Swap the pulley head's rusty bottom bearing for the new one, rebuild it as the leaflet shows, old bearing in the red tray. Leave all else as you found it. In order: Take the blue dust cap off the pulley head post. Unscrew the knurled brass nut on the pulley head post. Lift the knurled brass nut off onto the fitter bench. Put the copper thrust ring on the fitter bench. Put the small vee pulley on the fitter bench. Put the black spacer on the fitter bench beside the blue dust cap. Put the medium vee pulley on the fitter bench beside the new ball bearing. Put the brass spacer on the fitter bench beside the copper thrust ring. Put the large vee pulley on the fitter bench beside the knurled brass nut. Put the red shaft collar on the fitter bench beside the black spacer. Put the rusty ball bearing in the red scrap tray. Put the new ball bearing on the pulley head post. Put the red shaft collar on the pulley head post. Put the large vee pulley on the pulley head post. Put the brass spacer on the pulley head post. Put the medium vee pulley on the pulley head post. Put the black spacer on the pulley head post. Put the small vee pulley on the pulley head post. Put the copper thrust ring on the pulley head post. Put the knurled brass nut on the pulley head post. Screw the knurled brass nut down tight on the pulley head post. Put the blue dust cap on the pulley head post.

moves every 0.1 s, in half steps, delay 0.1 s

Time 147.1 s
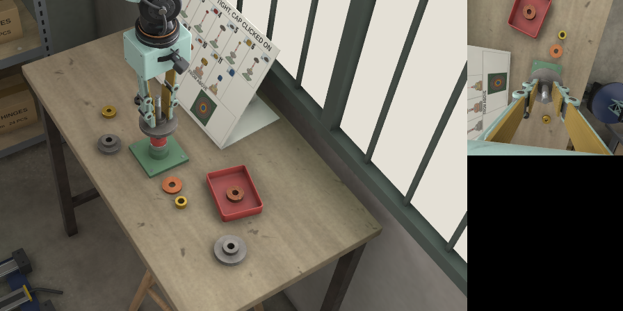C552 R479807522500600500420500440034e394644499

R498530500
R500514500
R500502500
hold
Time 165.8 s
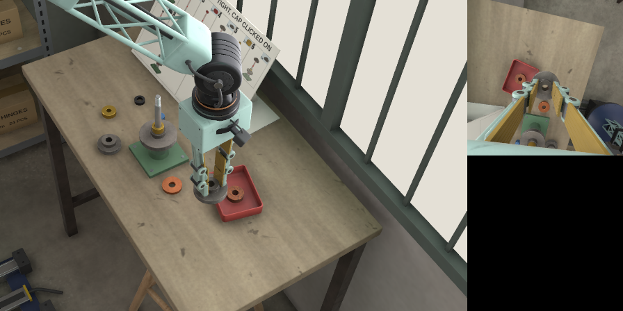C552 R508799478502600500420501440034e404652475

R453442572
R453444574
R453448574
R453450576
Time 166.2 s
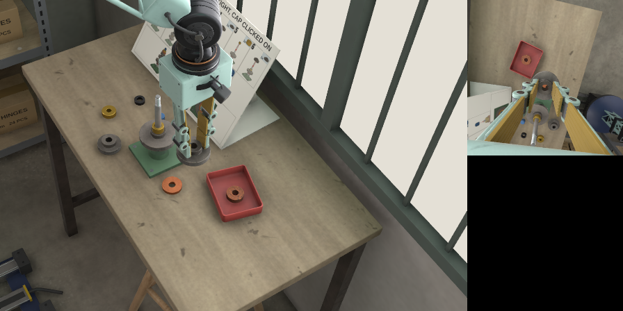C552 R499788492501600500420501440034e397644481

R451454578
R449458578
R451466578
R451476576
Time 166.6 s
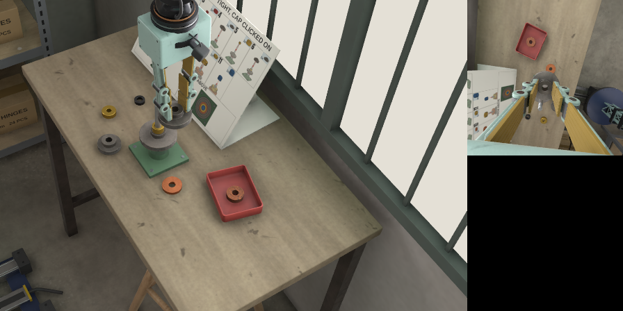C552 R487778511501600500420501440034e384633492

R461494562
R476510537
R491516516
R498510504
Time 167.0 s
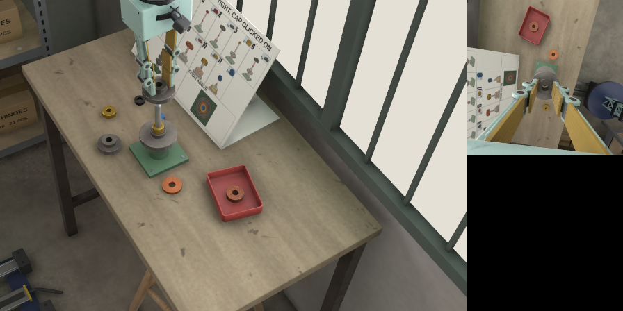C552 R479777522501600499420500440034e382632496

hold
hold
hold
R498504500
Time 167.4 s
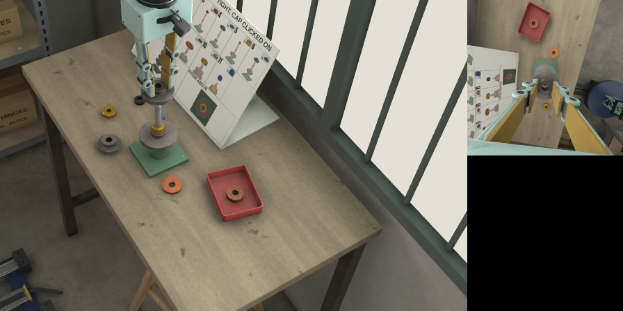C552 R479778522500600500420500440034e382632496

R498512500
R500520500
R500524500
R500534500
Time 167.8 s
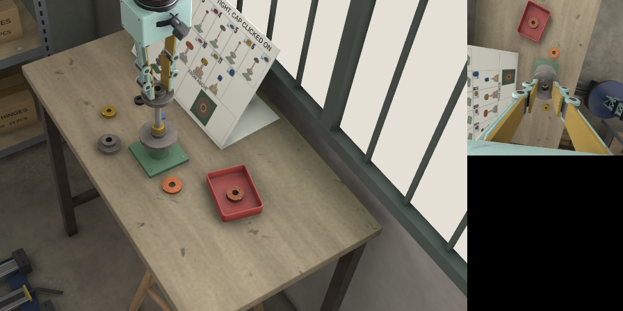C552 R479782522500600500420500440034e384634497

R500546500
R500564500
R500572500
R500566500
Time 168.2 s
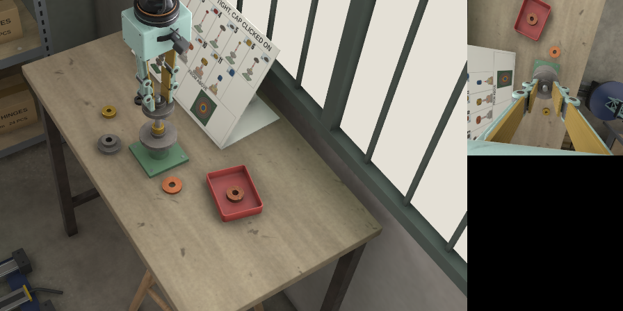C552 R479795522500600500420500440034e389639498

R498552500
R500530500
R498514500
R498504500
